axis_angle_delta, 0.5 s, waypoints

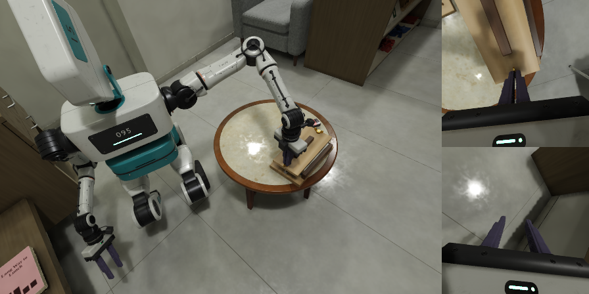R 333 -323 322, 57 0 -82, 71 -49 50, 50. L 330 541 522, 1 0 -100, 99 16 1, 5. Base. Camera 785 149 1364, -62 16 -77, 41 90 -14

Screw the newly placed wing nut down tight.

left position: 0.0 0.0 0.0; rotation: 0.00 0.00 -1.00 15.0; gripper: 0.8
base: 0.0 0.0 0.0
